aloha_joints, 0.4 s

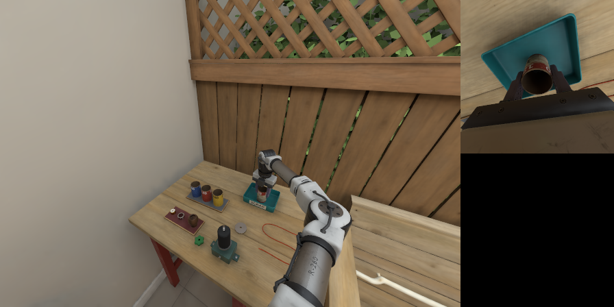R joints 43 89 -94 64 -90 86 -126, 877 -120 55, 0 0 -100, -55 -84 0, 51. Torso joints 634. Base. Camera 260 7 650, 86 6 -50, 7 -100 0
[0.743, 1.546, -1.636, 1.114, -1.567, 1.499, -2.191, 0.46, 0.634, 0.000, 0.000, 0.000]

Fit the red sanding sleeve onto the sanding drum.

[0.742, 1.551, -1.634, 1.114, -1.564, 1.504, -2.190, 0.65, 0.634, 0.000, 0.000, 0.000]
